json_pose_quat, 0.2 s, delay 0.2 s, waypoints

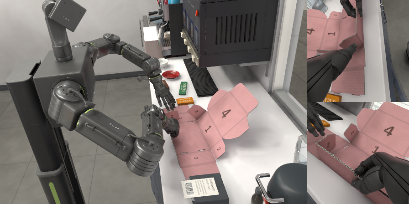R 426 9 928, -8 34 -94, 97 23 0, 0, tips 12 33 103, 18 44 103, 3 43 103, -10 42 101, -23 44 92. L 407 235 948, -12 20 -97, -55 80 23, 24, tips 47 -87 63, 22 -118 84, 3 -129 86, -14 -121 82, -34 -103 72. Base. Camera 315 -1042 1725, 4 86 -51, 99 -10 -8
{"right": {"position": [0.426, 0.009, 0.928], "rotation": [0.139, -0.613, -0.770, -0.108], "gripper": 0.000, "thumb": [0.012, 0.033, 0.103], "index": [0.018, 0.044, 0.103], "middle": [0.003, 0.043, 0.103], "ring": [-0.010, 0.042, 0.101], "little": [-0.023, 0.044, 0.092]}, "left": {"position": [0.407, 0.235, 0.948], "rotation": [0.030, 0.293, -0.949, -0.113], "gripper": 0.024, "thumb": [0.047, -0.087, 0.063], "index": [0.022, -0.118, 0.084], "middle": [0.003, -0.129, 0.086], "ring": [-0.014, -0.121, 0.082], "little": [-0.034, -0.103, 0.072]}, "base": [0.000, 0.000, 0.000]}

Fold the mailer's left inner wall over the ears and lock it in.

{"right": {"position": [0.427, 0.010, 0.922], "rotation": [0.136, -0.612, -0.772, -0.107], "thumb": [0.015, 0.057, 0.091], "index": [0.017, 0.037, 0.100], "middle": [0.004, 0.040, 0.101], "ring": [-0.010, 0.041, 0.101]}, "left": {"position": [0.354, 0.259, 0.916], "rotation": [0.016, 0.414, -0.909, -0.038], "gripper": 0.023, "middle": [0.003, -0.129, 0.085], "ring": [-0.015, -0.121, 0.082]}, "base": [0.000, 0.000, 0.001]}
